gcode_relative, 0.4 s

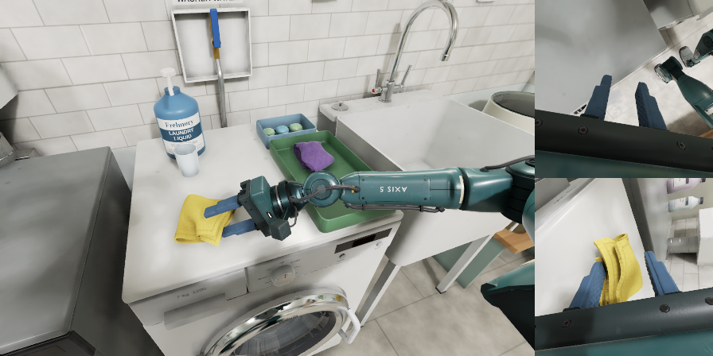R 453 -56 901, 30 86 -41, 14 39 91, 52. L 396 324 994, 11 -13 -99, -75 -66 0, 32. Base. Head -20 39. Camera 110 -29 1280, 73 -27 -63, -34 -94 0

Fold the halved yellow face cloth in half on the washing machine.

T1 G91 G1 X2.1 Y6.9 Z7.3 A0.1 B0.0 C-0.7 S52.3
